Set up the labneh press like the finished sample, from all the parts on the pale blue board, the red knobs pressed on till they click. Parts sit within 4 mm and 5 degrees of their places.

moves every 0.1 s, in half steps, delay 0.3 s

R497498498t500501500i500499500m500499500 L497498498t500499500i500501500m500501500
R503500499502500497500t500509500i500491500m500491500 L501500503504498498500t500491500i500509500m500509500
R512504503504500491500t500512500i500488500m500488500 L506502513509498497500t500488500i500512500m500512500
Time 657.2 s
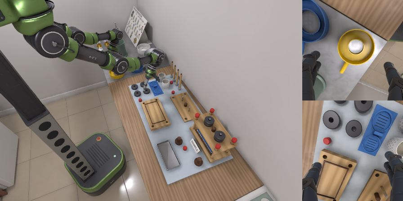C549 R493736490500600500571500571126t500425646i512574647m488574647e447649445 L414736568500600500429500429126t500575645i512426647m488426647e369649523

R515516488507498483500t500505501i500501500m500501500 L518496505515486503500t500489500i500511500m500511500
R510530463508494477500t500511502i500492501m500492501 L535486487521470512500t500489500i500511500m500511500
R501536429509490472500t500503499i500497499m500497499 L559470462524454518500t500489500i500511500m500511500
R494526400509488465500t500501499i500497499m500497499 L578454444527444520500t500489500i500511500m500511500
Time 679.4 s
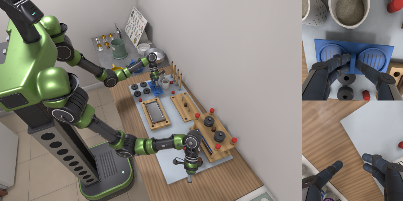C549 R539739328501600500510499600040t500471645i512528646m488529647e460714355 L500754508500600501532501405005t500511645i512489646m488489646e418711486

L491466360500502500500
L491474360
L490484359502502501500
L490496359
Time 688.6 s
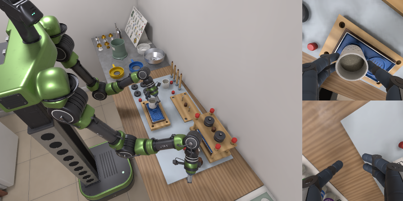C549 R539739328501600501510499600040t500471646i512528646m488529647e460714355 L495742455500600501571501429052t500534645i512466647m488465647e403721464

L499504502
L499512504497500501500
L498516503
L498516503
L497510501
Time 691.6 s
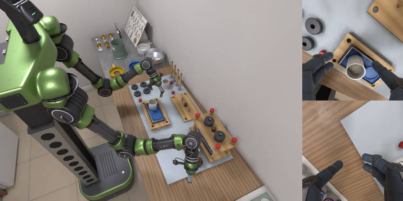C549 R539739328501600501510499600040t500471646i512528646m488529647e460714355 L502733470499600500577501436079t500549645i512452647m488453647e412717469

L549520618501484498500
L549526618501484498500
L547530617501484498500
L545538613501484498500
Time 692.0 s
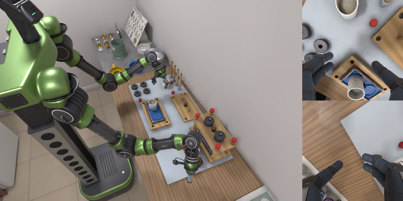C549 R539739328501600501510499600040t500471646i512528646m488529647e460714355 L510734491499600500583501444079t500549645i512452646m488452647e419713477

L542544604501484498500
L530548577502488497500
L519544551502490497500
L508530524
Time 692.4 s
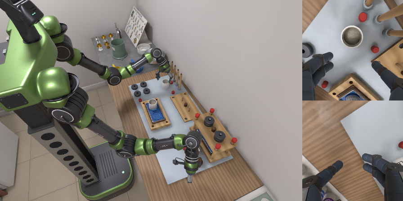C549 R539739328501600501510499600040t500471646i512528646m488529647e460714355 L518739508499600500587501451079t500549645i512452646m488452647e426706485

L502514508501498498500
hold
hold
hold
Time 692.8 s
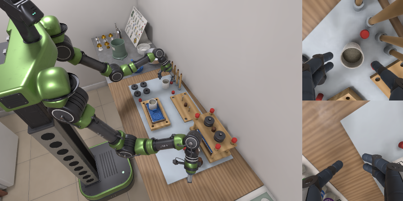C549 R539739328501600501510499600040t500471646i512528646m488529647e460714355 L523747519500600500590500457079t500549645i512452646m488452647e429702490

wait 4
L498496499
hold
hold
L497508501t500495500i500505500m500504499
L496518499
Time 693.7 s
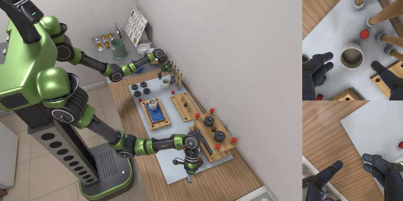C549 R539739328501600501510499600040t500471646i512528646m488529647e460714355 L523747519500600500590500457079t500549645i512452646m488452647e429703490

L496534499t500495500i500505500m500504500
L496542499t500495500i500505500m500505500
L497540501t500495500i500505500m500505500
L497532501t500495500i500505500m500505500
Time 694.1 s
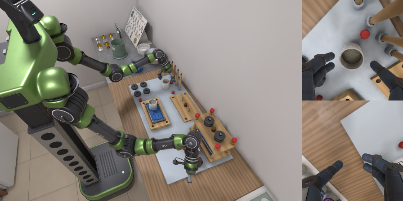C549 R539739328501600501510499600040t500471646i512528646m488529647e460714355 L523749519500600501590500457072t500545645i512456646m488456646e428703490

Lt500495500i500505500m500505500
Lt500495500i500505500m500505500
Lt500495500i500505500m500505500
Lt500495500i500505500m500505500
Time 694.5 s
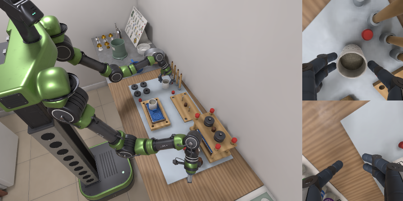C549 R539739328501600501510499600040t500471646i512528646m488529647e460714355 L522756519500600500590500457061t500539645i512461646m488461647e428703489

Lt500499500i500501500m500501500
Lt500496500i500503500m500503500
Lt500491498i500506499m500506499
L498496499t500488498i500509499m500509499
L496480492
L493460481t500489498i500510499m500510499
L490442450
L485434418
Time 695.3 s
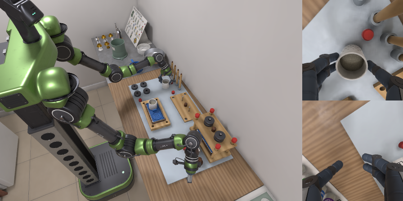C549 R539739328501600501510499600040t500471646i512528646m488529647e460714355 L522756519500600500590500457052t500534645i512465647m488465647e428703489

L483440388
L482446375497502501500
L482458368
L483464366
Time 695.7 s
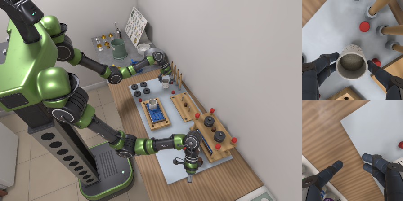C549 R539739328501600500510499600040t500471646i512528646m488529647e460714355 L521748512500600501590500457052t500534645i512465647m488465647e426706486

L484470365499502502500
L482474364
L480478363500502500500
L478482363500502500500
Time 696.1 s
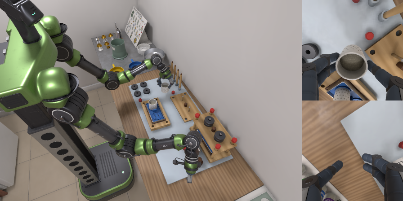C549 R539739328500600501510499600040t500471646i512528646m488529647e460714355 L519740490500600500590500456052t500534645i512465647m488465647e423710477

L475484364500504500500
L469490365
L463494368500506500500
L453502375500506500500
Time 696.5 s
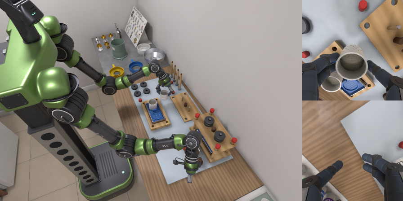C549 R539739328500600501510499600040t500471646i512528646m488529647e460714355 L516737466500600500589500455052t500534645i512465647m488465647e420713467

L442516399499506502500
L438528430499506502500
L448534466
L464532489500504500500
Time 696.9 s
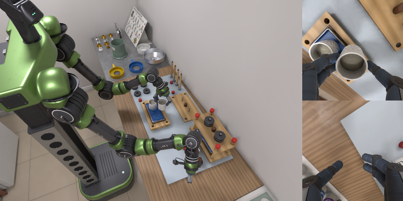C549 R539739328500600501510499600040t500471646i512528646m488529647e460714355 L511736444500600501588501452052t500534645i512465647m488465647e416715459

L483522501
L492512502
hold
hold
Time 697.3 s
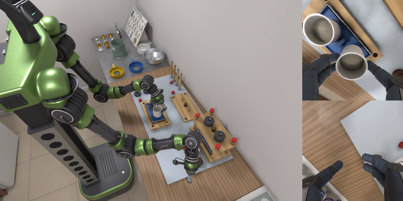C549 R539739328501600501510499600040t500471646i512528646m488529647e460714355 L502741435499600501587501450052t500534645i512465647m488465647e409719457

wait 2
L497502501
L499508502
L499512502
L499514502
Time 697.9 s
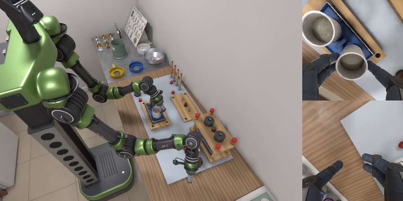C549 R539739328501600501510499600040t500471646i512528646m488529647e460714355 L501743435499600501586501450052t500534645i512465647m488465647e407719457

L496512502
L496510502
L497506501
L497502501
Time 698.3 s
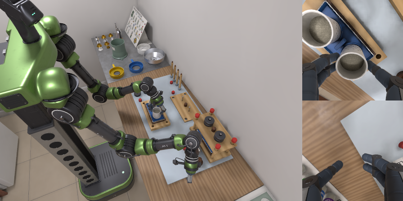C549 R539739328501600501510499600040t500471646i512528646m488529647e460714355 L502745435499600501586501450052t500534645i512465647m488465647e407719457

hold
hold
R508500513500498500500 Lt500494499i500505499m500505499
R521504526499494497500 L497496501t500499500i500501500m500500501
R540506548501492496500 Lt500502500i500498500m500498500
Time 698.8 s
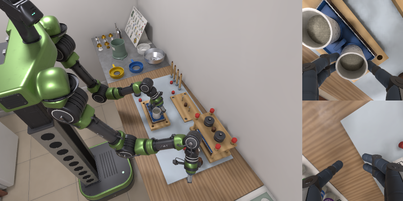C549 R539739328501600501510499600040t500471646i512528646m488529647e460714355 L501746435499600501586501450052t500534645i512465647m488465647e406720457

R555508565501490496500 L499494502t500503500i500497500m500497500
R568510578 L499476502t500503500i500497500m500497500
R574516584499498497500 L498454503
R570526582500504500500 L495432516500494500500t500502500m500499500
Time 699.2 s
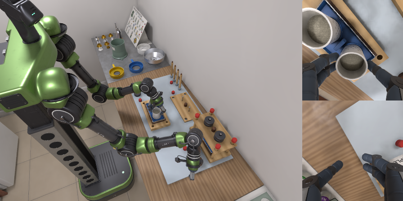C549 R543740333502600501506499600040t500471646i512528646m488529647e461713356 L501746435499600501586501450055t500536645i512464647m488463647e406720457

R564538573501508503500 L492420533500488500500
R549540554499508504500 L489422564500482500500m500500499
R530536534499508502500 L485432595500476500500
R512524518 L480446618500474500500
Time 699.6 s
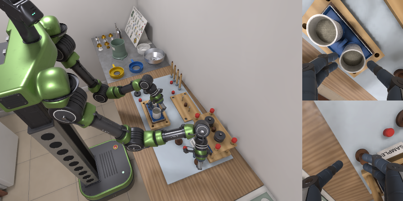C549 R556744347502600500506499600040t500471646i512528646m488529647e470708361 L501738436499600501587501451060t500539645i512462647m488461647e408719457

R503510507500502500500 L479454627500474500500
L476460630500476500500
L478464632500476500500
L480468633500476500500
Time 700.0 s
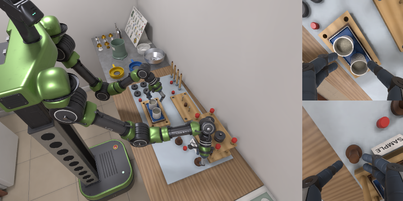C549 R561750352500600500510500600040t500471646i512528646m488529647e477702365 L500728449499600500592501461060t500539645i512462647m488462646e410718461

L480470633500476500500
L479472634501476498500
L479476634503476499500
L479482634503476499500
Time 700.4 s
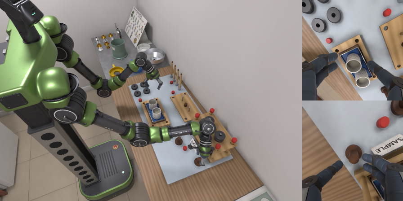C549 R562750352500600500509500600040t500471646i512528646m488529647e477701365 L496722474500600499597500477061t500539645i512462647m488461646e410718468

L479490634502474501500
L478504632500474500500
L480516625500474500500
L484530597500478500500
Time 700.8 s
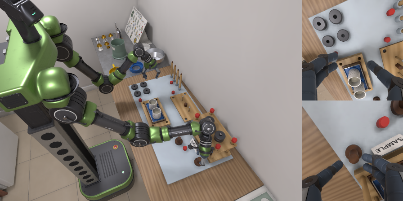C549 R562750352500600500509500600040t500471646i512528646m488529647e477702365 L493718497500600500600500491061t500539645i512462647m488461646e411717476

R497498501 L490536563501484498500
L492528531
hold
hold
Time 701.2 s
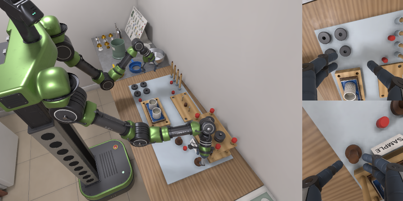C549 R562750352500600500509500600040t500471646i512528646m488529647e477702365 L490721516500600499600500505061t500539645i512462647m488461646e411716483

hold
R499518502t500504500i500496500m500495500 Lt500496500i500504500m500504500
R499536502t500505500i500495500m500494500 Lt500488500i500512500m500512500
R497542501t500505500m500494500 Lt500488500i500512500m500512500
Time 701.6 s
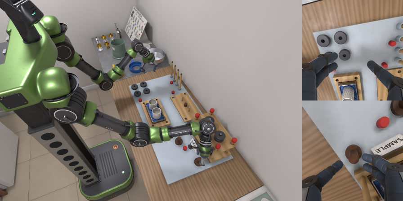C549 R561750352500600500509500600040t500471646i512528646m488529647e477702365 L489724519500600500600500508061t500539645i512462647m488461646e409717483

R497532501t500505500i500495500m500494500 Lt500488500i500513499m500512500
R497518501t500505500i500495500m500494500 Lt500499500i500502499m500501500
Rt500505500i500495500m500494500 Lt500495499i500504499m500503499
Rt500505500i500495500m500494500 Lt500496500i500504500m500505500
